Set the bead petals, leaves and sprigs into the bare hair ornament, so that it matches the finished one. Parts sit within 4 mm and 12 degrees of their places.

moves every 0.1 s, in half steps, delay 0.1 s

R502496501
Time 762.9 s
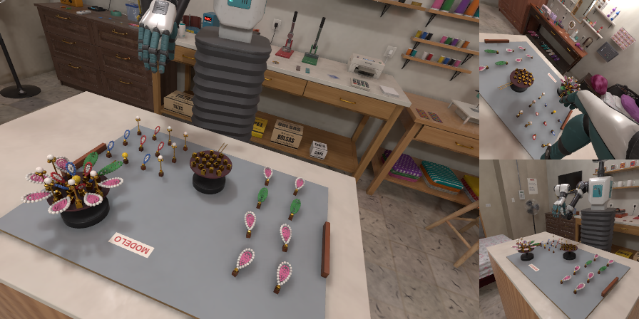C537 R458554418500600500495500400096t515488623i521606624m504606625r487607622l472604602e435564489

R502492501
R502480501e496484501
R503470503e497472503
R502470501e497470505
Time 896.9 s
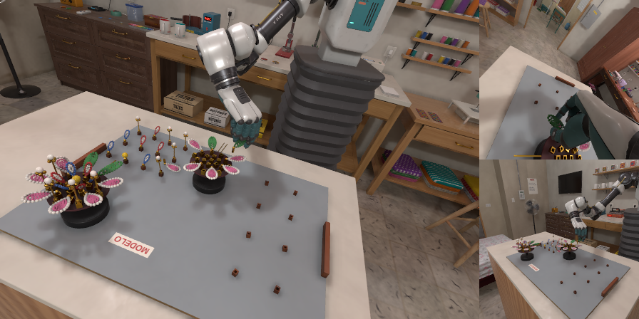C537 R512584382501600498578498437008t515531624i515564626m506544571r490541563l478539557e510555469

R478516517
R491508507
R501500502t500503499i501495499m500500499r500500499
hold
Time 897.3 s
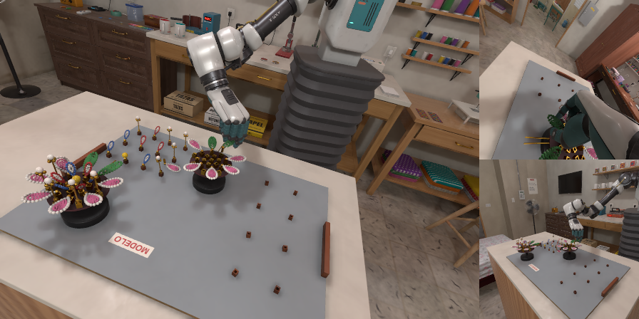C537 R508587385502600498576498435008t515531624i515564626m506544571r490541563l478539557e505553475

hold
hold
hold
hold
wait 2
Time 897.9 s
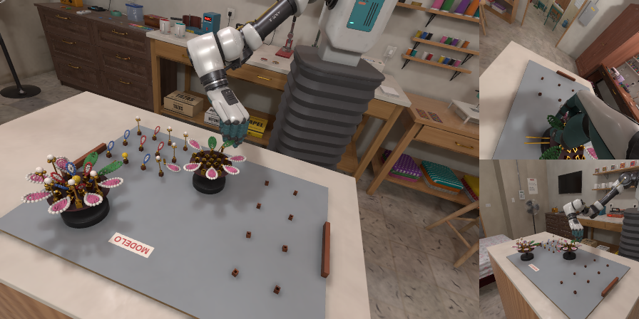C537 R508587385501600498576498435009t515530624i516563626m506544570r490541562l478539557e505553475

hold
R502500501500502500500
R502504501
R502506501499502498500
R501504502
R501504502
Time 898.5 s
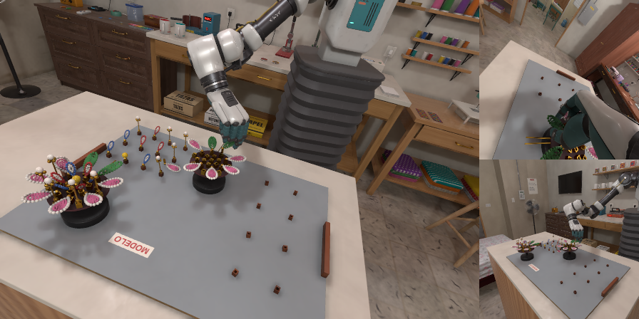C537 R508588385502600498576497435009t515530624i516563626m506544570r490541562l478539557e505553476

R501504502
R504502501
hold
R504498501
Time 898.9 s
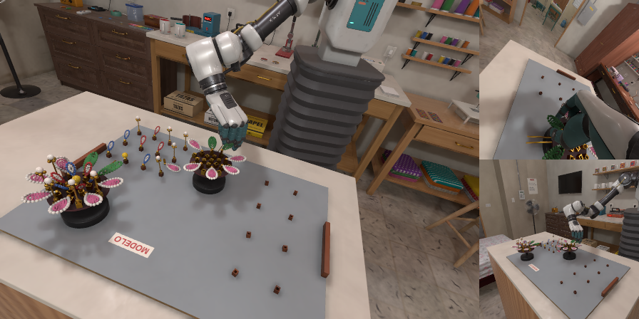C537 R508590385503600498575497434009t515530624i516563626m506544570r490541562l478539557e506554476

R501498502
R502498501
R504498499
R504500499t501504499i500497499
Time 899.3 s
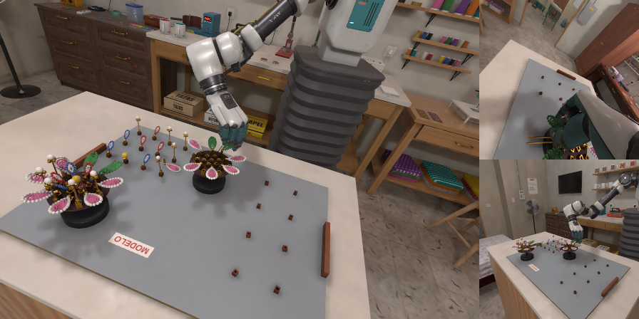C537 R508590385502600498575497434009t515530624i516563626m506544570r490541562l478539557e506554476

R501500502
hold
hold
hold
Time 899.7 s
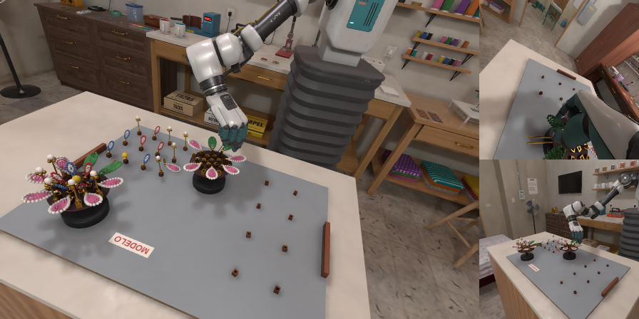C537 R508591385502600498575497434009t515530624i515563626m506544570r490541562l478539557e506554476

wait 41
R502498501
R502500499
R502502499
R502502499
